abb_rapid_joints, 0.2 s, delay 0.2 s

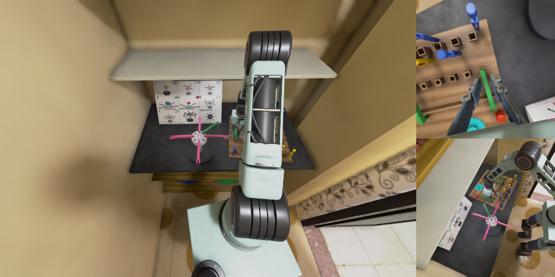R joints 17 50 -5 99 6 32 -8, 506 -183 48, 0 0 -100, 32 95 0, 28. Torso joints 425. Camera -7 119 753, 59 -13 -80, -22 -98 0
MoveAbsJ [17.5,49.7,-4.6,98.7,6.4,31.8,-7.5], vmax, fine, tool0;
g_MoveTo 28.0;
Set_torso [425.0];

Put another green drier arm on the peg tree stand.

g_MoveTo 7.0;
